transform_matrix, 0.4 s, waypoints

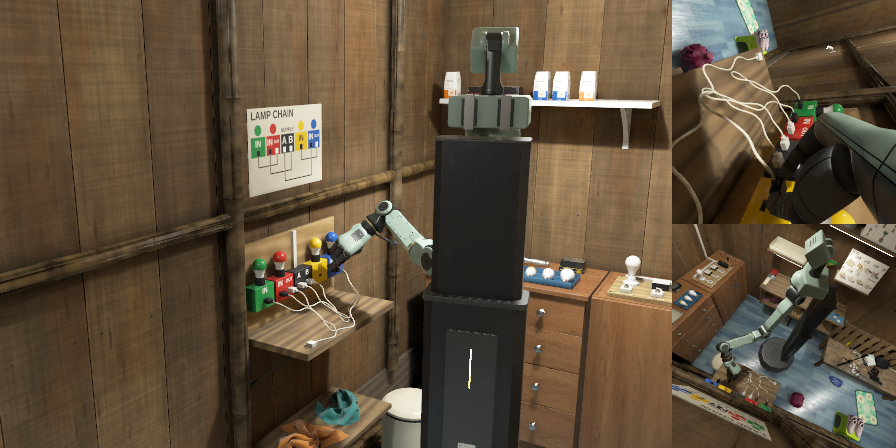R 392 559 166, 17 65 -74, -97 26 0, 8, tips 20 38 149, 21 75 150, 8 54 76, -13 52 67. Base. Camera -1783 -185 843, 92 32 -22, 32 -95 0
matrix: -0.190 -0.966 0.174 0.392 -0.718 0.257 0.647 0.559 -0.670 -0.002 -0.742 0.166; gripper: 0.008; thumb: 0.020 0.038 0.149; index: 0.021 0.075 0.150; middle: 0.008 0.054 0.076; ring: -0.013 0.052 0.067
base: 0.000 0.000 0.000

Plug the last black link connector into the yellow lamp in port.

matrix: -0.160 -0.976 0.147 0.395 -0.725 0.217 0.654 0.581 -0.670 -0.002 -0.742 0.161; gripper: 0.000; thumb: 0.021 0.049 0.146; index: 0.023 0.063 0.146; ring: -0.013 0.052 0.068
